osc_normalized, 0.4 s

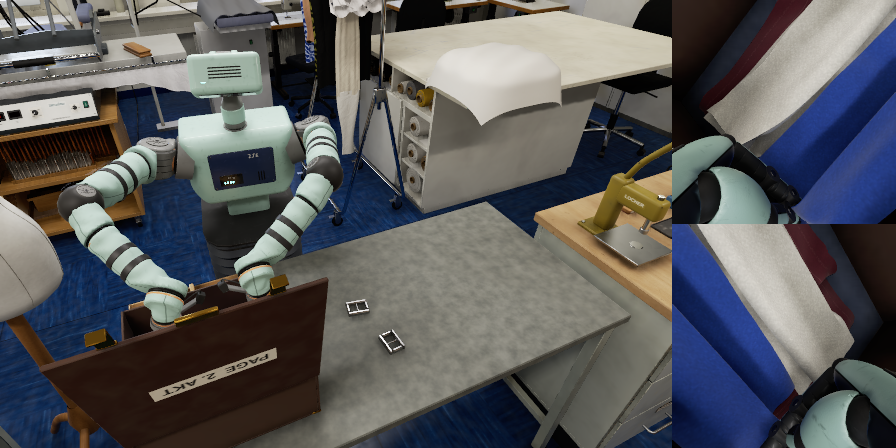R 537 -251 70, -54 -26 -80, 84 -5 -55, 0, tips 6 45 101, 16 23 96, 2 48 109. L 514 -27 71, -56 -2 -83, -82 -12 56, 0, tips 9 -40 103, 18 -39 104, 3 -42 107. Base. Camera 1261 -24 935, -77 20 -61, 27 96 -2

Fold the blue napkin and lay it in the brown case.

[0.013, 0.002, -0.014, 0.000, 0.000, 0.000, 1.00, 0.000, 0.000, 0.000, 0.000, 0.000, 0.000, 0.000, 0.000, 0.000, 0.017, 0.002, -0.013, 0.001, -0.013, 0.000, 1.00, 0.000, 0.000, 0.000, 0.000, 0.000, 0.000, 0.000, 0.000, 0.000, 0.000, 0.000, 0.000]
